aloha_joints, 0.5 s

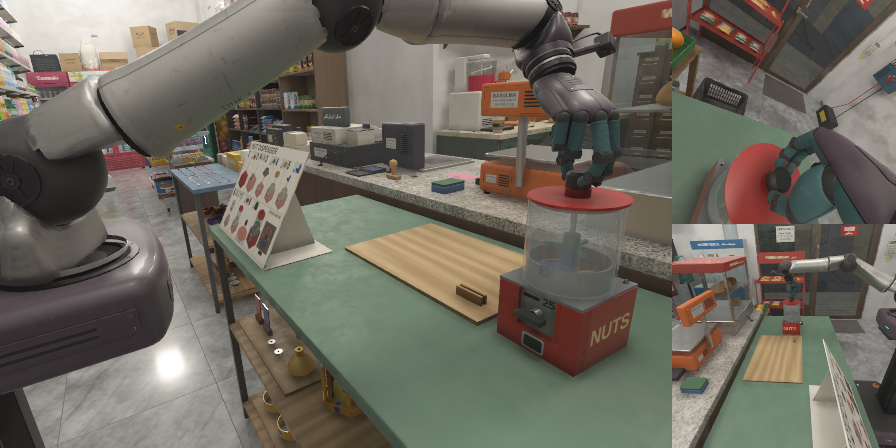R joints 22 65 46 36 105 -103 -68, 678 -208 264, 0 0 -100, -37 -93 0, 26, tips 15 26 124, 24 68 125, 6 67 125, -10 41 60, -21 40 55. Torso joints 720. Base. Camera 128 -511 391, 45 84 -31, 87 -50 -7
[0.382, 1.136, 0.807, 0.631, 1.832, -1.806, -1.194, 0.28, 0.015, 0.026, 0.124, 0.024, 0.068, 0.125, 0.006, 0.067, 0.125, -0.010, 0.041, 0.060, -0.021, 0.040, 0.055, 0.720, 0.000, 0.000, 0.000]

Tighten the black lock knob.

[0.550, 0.997, 0.881, 0.996, 1.779, -1.502, -1.411, 0.34, 0.015, 0.023, 0.124, 0.024, 0.071, 0.125, 0.006, 0.070, 0.125, -0.010, 0.041, 0.061, -0.021, 0.040, 0.054, 0.720, 0.000, 0.000, 0.000]
